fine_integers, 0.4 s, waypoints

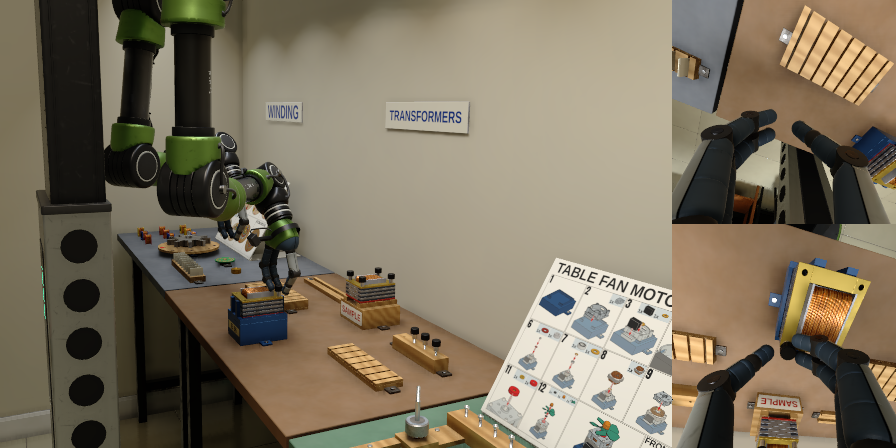R 305 -36 946, -2 5 -100, -30 95 5, 21, tips 0 -20 146, 12 17 146, -12 19 146. L 305 320 1001, -5 -1 -100, 35 -94 -1, 17, tips 0 17 146, 12 -16 147, -12 -16 147. Base. Camera -216 -1375 1340, 43 88 -17, 90 -44 2
30505,-3636,94600,4806,-30940,-782,2067,0,-1968,14591,1152,1691,14570,-1152,1928,14643,30540,32024,100078,-30881,-5641,833,1651,0,1730,14562,1151,-1623,14654,-1151,-1639,14655,0,0,0

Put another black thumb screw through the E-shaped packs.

30895,-3737,96491,9612,-29692,-741,2242,0,-2002,14588,1152,1949,14640,-1151,1851,14638,30532,32028,100069,-30884,-5641,831,1712,0,1758,14570,1152,-1660,14666,-1151,-1676,14666,-1,6,0
